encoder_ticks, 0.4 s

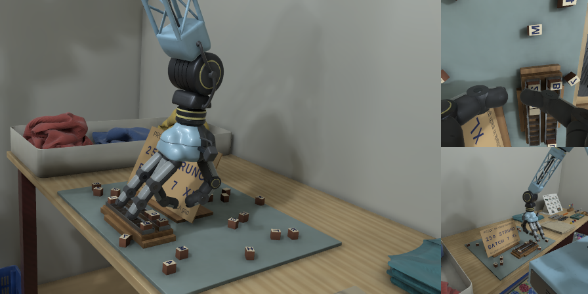R joints 38 42 33 119 -37 33 -164, 599 -66 82, -4 1 -100, -100 -9 4, 15, tips 0 -21 158, 30 115 164, 0 17 160, -30 118 163. Torso joints 515. Base. Camera 288 -922 443, 40 88 -25, 92 -39 8
2483,2521,2427,3403,1623,2426,187,15,0,-21,158,30,115,164,0,17,160,-30,118,163,515,0,0,2048

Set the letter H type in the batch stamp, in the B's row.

2512,2585,2399,3252,1660,2474,244,14,0,-20,158,30,124,157,0,18,160,-30,126,157,516,0,0,2048
